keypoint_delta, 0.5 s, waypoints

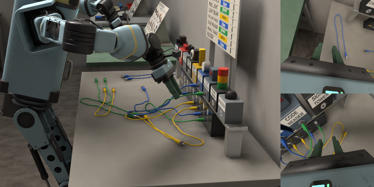R 137 497 1395, 52 84 -16, -30 0 -95, 33. L -71 453 2203, 56 83 6, 10 0 -99, 33. Base. Camera 649, 0 33 94, 100 0 0

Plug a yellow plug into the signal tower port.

R503590464482497412429497451 L500500500 B500500500
